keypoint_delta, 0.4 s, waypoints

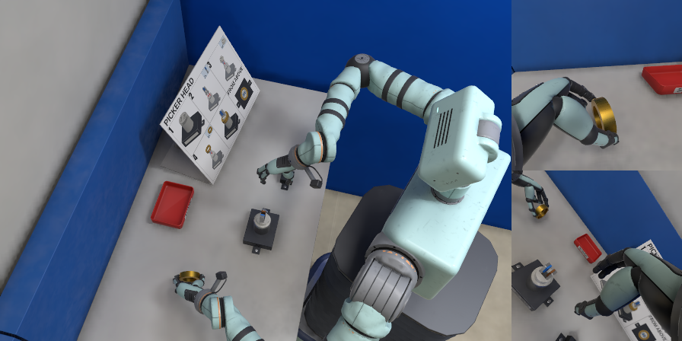R 89 1166 621, 1 100 1, -100 0 9, 54, tips 12 6 105, 18 73 106, 4 73 105. L -151 1350 404, -2 73 68, 100 0 3, 36, tips 12 -6 105, 13 -71 106, 5 -37 53. Base. Camera 1397, 2 87 49, 100 -3 0

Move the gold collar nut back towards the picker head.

R500500500505500500496500501t500500500i500500500 L517469525485536450515532456t502490499i500508500m500500500 B500500500
